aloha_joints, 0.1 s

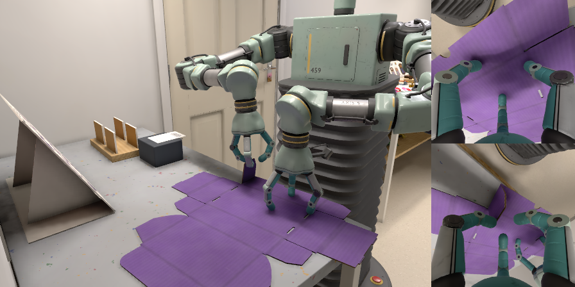R joints 75 27 -83 109 111 -104 24, 446 -55 65, 1 14 -99, 1 99 14, 35, tips 0 -21 129, 24 14 133, -24 14 132. L joints 70 25 -83 97 108 -109 14, 489 93 17, 0 -1 -100, 2 100 -1, 84, tips 0 49 147, 43 -25 146, -44 -27 146. Torso joints 369. Base. Camera 1122 419 416, -70 -63 -33, -66 75 -3
[1.229, 0.442, -1.448, 1.685, 1.878, -1.910, 0.245, 0.59, 0.000, 0.049, 0.147, 0.043, -0.025, 0.146, -0.044, -0.027, 0.146, 1.305, 0.476, -1.453, 1.905, 1.930, -1.816, 0.418, 0.25, 0.000, -0.021, 0.129, 0.024, 0.014, 0.133, -0.024, 0.014, 0.132, 0.369, 0.000, 0.000, 0.000]

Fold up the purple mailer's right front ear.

[1.215, 0.435, -1.455, 1.678, 1.854, -1.905, 0.248, 0.62, 0.000, 0.050, 0.147, 0.040, -0.031, 0.147, -0.046, -0.029, 0.147, 1.290, 0.409, -1.461, 1.861, 1.902, -1.810, 0.438, 0.27, 0.000, -0.027, 0.133, 0.025, 0.014, 0.132, -0.023, 0.013, 0.132, 0.369, 0.000, 0.000, 0.000]
